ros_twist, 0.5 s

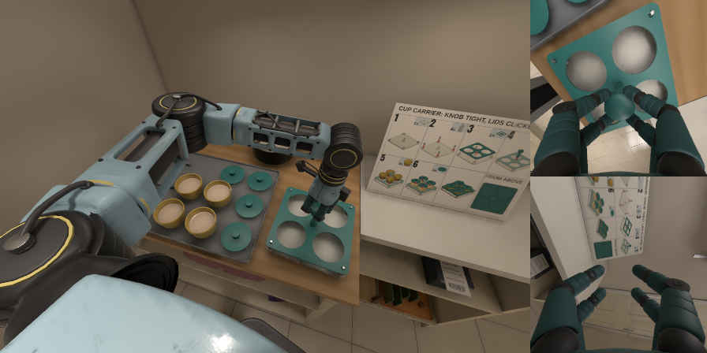R 470 -376 630, 98 8 -20, 20 2 98, 36, tips 19 -26 131, 19 26 131, -19 26 131, -19 -26 131. L 442 70 541, 0 1 -100, 98 -21 0, 14, tips 24 13 128, 19 -18 130, -19 -13 128, -19 17 130. Base. Head 32 49. Camera 116 39 1011, 56 35 -75, 52 -85 0

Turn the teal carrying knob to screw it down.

right_twist: {linear: {x: 0.002, y: 0.001, z: -0.001}, angular: {x: 0.00, y: 0.00, z: 0.00}}
right_gripper: {position: 0.036}
right_thumb: {thumb_x: 0.000, thumb_y: 0.000, thumb_z: 0.000}
right_index: {index_x: 0.000, index_y: 0.000, index_z: 0.000}
right_middle: {middle_x: 0.000, middle_y: 0.000, middle_z: 0.000}
right_ring: {ring_x: 0.000, ring_y: 0.000, ring_z: 0.000}
left_twist: {linear: {x: -0.003, y: -0.001, z: 0.009}, angular: {x: 0.00, y: 0.02, z: 0.25}}
left_gripper: {position: 0.015}
left_thumb: {thumb_x: 0.010, thumb_y: 0.044, thumb_z: 0.020}
left_index: {index_x: 0.000, index_y: -0.079, index_z: 0.046}
left_middle: {middle_x: 0.000, middle_y: -0.064, middle_z: 0.038}
left_ring: {ring_x: 0.000, ring_y: 0.079, ring_z: 0.046}
cmd_vel: {linear: {x: 0.000, y: 0.000}, angular: {z: 0.000}}
head: {pan: 0.00, tilt: 0.00}
